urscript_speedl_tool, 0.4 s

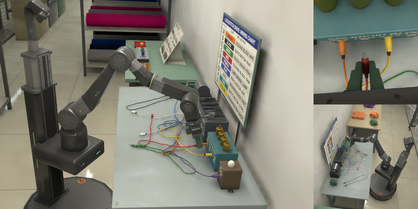R 240 850 1351, 29 96 3, 8 0 -100, 11. Base. Camera 921, 2 43 90, 100 -5 0

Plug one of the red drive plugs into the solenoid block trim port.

speedl(in_tool([0.028, 0.003, 0.051, 0.00, 0.00, 0.00]), a=5)
rq_move(255)
set_base([0.000, 0.000, 0.000])
